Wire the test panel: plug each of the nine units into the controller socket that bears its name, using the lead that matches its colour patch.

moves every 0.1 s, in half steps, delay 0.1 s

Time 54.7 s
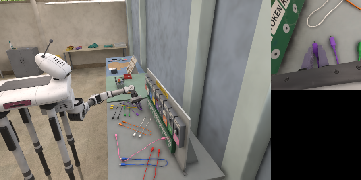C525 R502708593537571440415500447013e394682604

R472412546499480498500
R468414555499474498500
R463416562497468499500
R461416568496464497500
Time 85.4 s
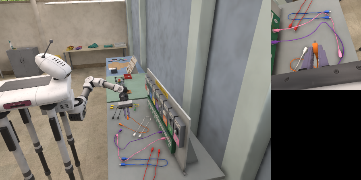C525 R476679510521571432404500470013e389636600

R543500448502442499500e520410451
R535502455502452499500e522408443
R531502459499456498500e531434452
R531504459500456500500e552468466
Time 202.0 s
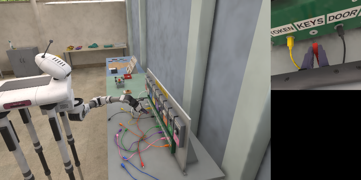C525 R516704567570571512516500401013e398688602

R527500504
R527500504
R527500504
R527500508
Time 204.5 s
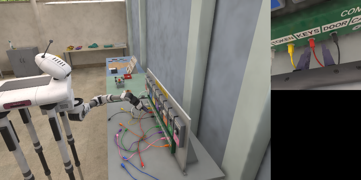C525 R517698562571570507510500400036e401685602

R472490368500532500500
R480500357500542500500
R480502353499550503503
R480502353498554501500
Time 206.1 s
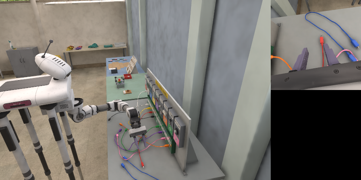C525 R499698448521571433405500470042e450682569

R496538462
R501526488500504500500
R499512498
R500502500500500500500
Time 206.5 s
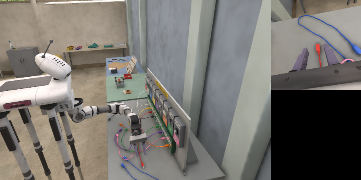C525 R498704441517571432403500475042e454685562

hold
R502502499500500500483
R503520494
R504540487500502500500e499532489
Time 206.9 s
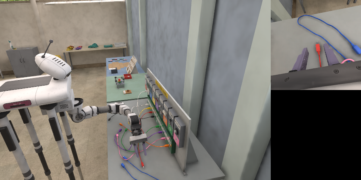C525 R498704441518571432403500475042e454685562

R504552482e498538488
R504554482e499528489
R502546487e498522492
R503536492e497520495
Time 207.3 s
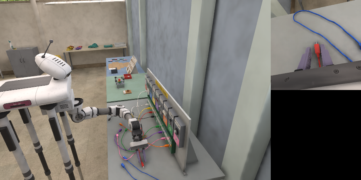C525 R499715437517571432403500476025e454690559

R503520496e498512496
R502508499e498504501
R500508500500500500475e498504501
Re500502500
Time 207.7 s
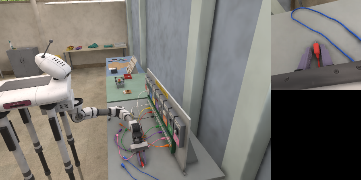C525 R499717437517570431403500476025e454693559

hold
hold
hold
hold
hold
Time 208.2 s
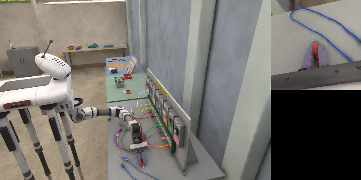C525 R499717436517570431403500476013e454693559

hold
R505484506502498499500
R503458514502496499500
R499424523500494500500
R495408534500492500500
R496398549500492500500
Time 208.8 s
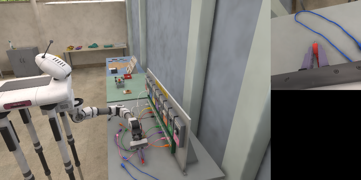C525 R499710439519571432403500474013e454689561

R496392561500492500500
R498388573500492500500
R496386579500492500500
R498388587501490502500
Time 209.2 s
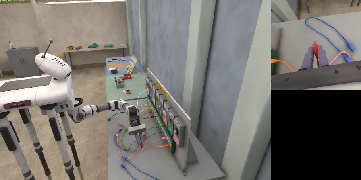C525 R498688451523571433405501468013e451677569

R498394591501488502500
R497406603500482500500e454462554
R497420615500478500500e445476558
R498434625500472500500
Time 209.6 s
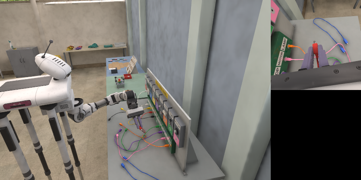C525 R497669467527571435408500462013e443667579

R496446631500468500500
R497460637500466500500
R496468640500464500500
R496478644500462500500
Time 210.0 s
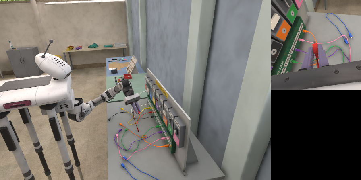C525 R496655496542570443419500441013e428664591

R496484644500460500500
R494492645501458502500
R495496647501458502500e417510532
R495500647500458500500
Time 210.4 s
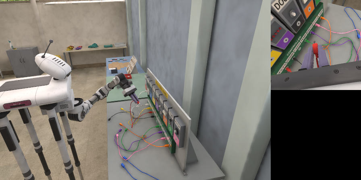C525 R495651526556570456439500421013e409664601

R495502647500458500500
R495504647501458502500
R495504647501458502500
R496506649502460499500
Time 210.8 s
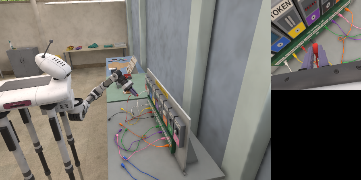C525 R494651556566571474464499407013e393667605

R496508649502460499500
R495512647500464500500
R494516645500466500500e467514501
R494524643500470500500
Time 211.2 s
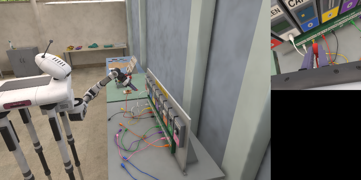C525 R493653586570571493491500400013e382668606

R496530640502474499500
R506536628502480499500
R520542611501484502500
R542544584501488502500
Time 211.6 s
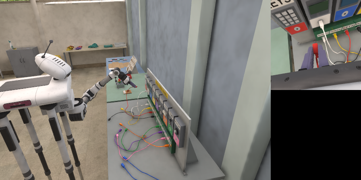C525 R492659614571570506509500400013e378671606

R559540557502492499500
R562532528502496499500
R551524512
R530510502500498500500
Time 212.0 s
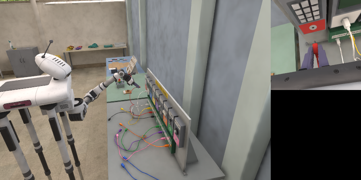C525 R501667628570571511516500401013e385672606

R513504500
hold
R501500497
hold
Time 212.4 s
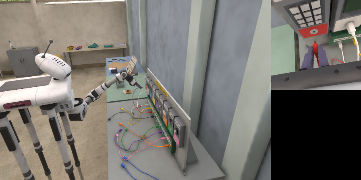C525 R505668629569571512517500401013e388672606

hold
hold
R499500498
hold
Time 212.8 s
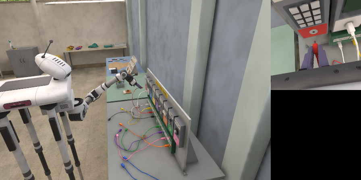C525 R505668628570571512517500401013e388672606

hold
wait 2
R514498502
R528498506502502499500
R532498506
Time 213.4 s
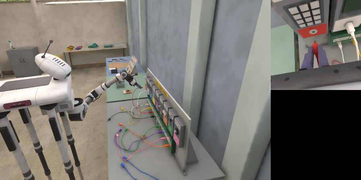C525 R506668628570571512517500401013e388672606

R528498506
R526498502499500498500
R527500504
R527500504
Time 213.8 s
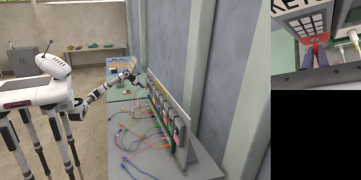C525 R512668629570570511516500401013e394670605

R528500506
R526500507
hold
hold
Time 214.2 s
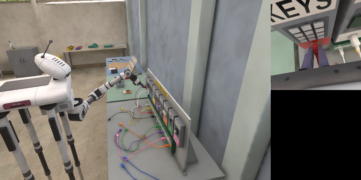C525 R514668629569572510515499401013e397669604

R506500503
R498500501
R496500500
hold
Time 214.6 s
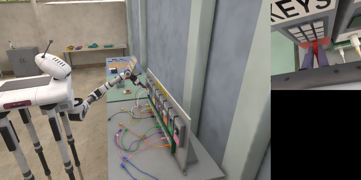C525 R514668629570571511515500401013e396669605

hold
R497498499500500500517
hold
hold
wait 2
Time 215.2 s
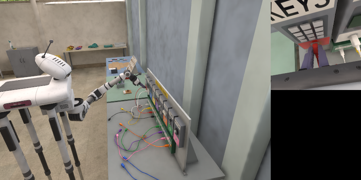C525 R514668629571570511516500401014e395670605

hold
R498498501
R483484498500496500500
R462468493500492500508
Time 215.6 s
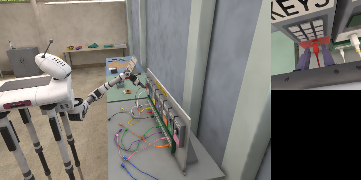C525 R514668629570570511516500401030e395670605

R432462481500486500500
R410468470500480500511e429500510
R408484467500462500500e428498508
R419498466498444501500
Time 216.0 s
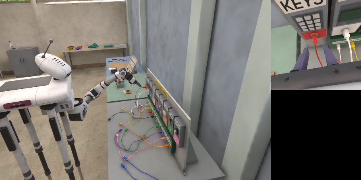C525 R502661626569570518525500403041e385668606

R431502468498434501500
R438502472501432502500
R444502475501432502500
R447502476498432501500e511440494
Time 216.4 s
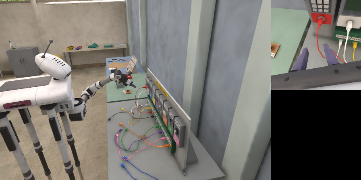C525 R487661619556570544562500422041e376664606

R450506477498432501500e510414488
R450510477500432500500e507386478
R452518478500432500500e516392474
R453526479500432500500e527406470
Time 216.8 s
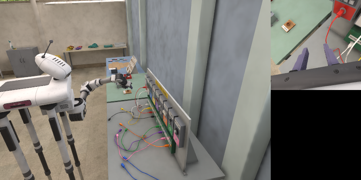C525 R476662614529570565591500459041e377648604

R458538479498432501500e543438475
R460546480498432501500e549450477
R464560483498432501500e556478487
R468570485500432500500e555490489
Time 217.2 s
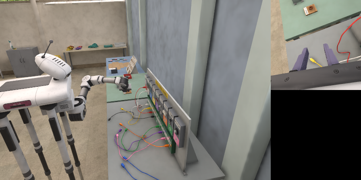C525 R467669610496571571600500506041e384633599

R472584485500432500500e558500490
R473592487500434500500e557502488
R477598490500444500500e546518497
R481598494499456498500e537524501
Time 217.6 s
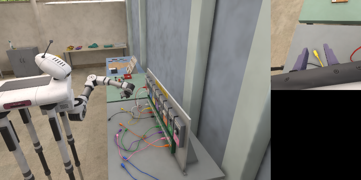C525 R461686607463570561586500551041e396632597

R487582498499472498500e526512498
R492560502499484498500e515510499
R496530502
R500512500
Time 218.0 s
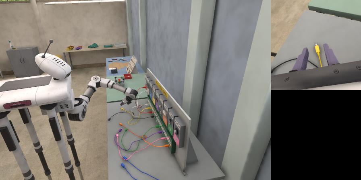C525 R458702607451570551572500570041e402635597

hold
hold
R493520504500496500484
R487540509500494500500
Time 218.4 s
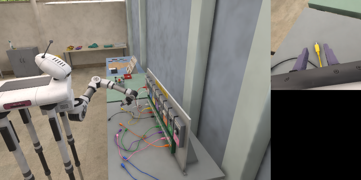C525 R458704607451571550571500570041e402636597

R483554511501492502500
R487552509500494500500e505514504
R490546507e510498497
R494536505e507496496
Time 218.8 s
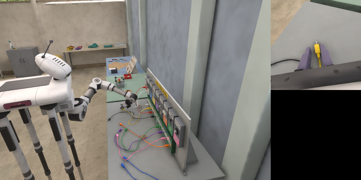C525 R455714609448571548568500574025e402640598

R496522502500500500500
hold
hold
R500504500500500500475
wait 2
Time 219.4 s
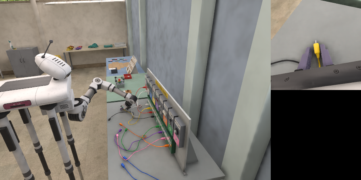C525 R454718609448570548568500574025e404640598

R501504502
hold
hold
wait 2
R504480500499504498500
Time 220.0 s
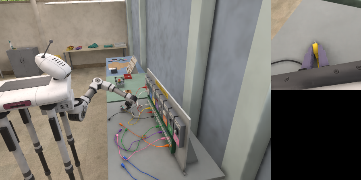C525 R454718609447570548567500574013e404640598

R509454495499508498500
R514424488500514500500
R516408483500520500500
R518392479500532500500
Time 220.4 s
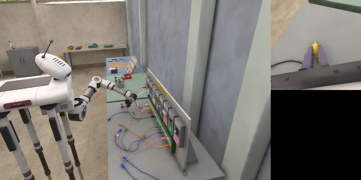C525 R456710608451571550571500570013e402634596

R520382478500542500500e465432476
R523372475501552502500e452452487
R525370474501558502500e447476498
R527374470501562502500e448506513
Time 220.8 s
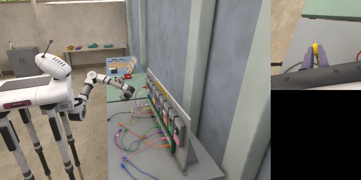C525 R460686603467571562588500547013e395622592

R530384466500564500500e457522520
R534402462500566500500e463516515
R537420458500568500500e470514511
R541440454500568500500e477518512
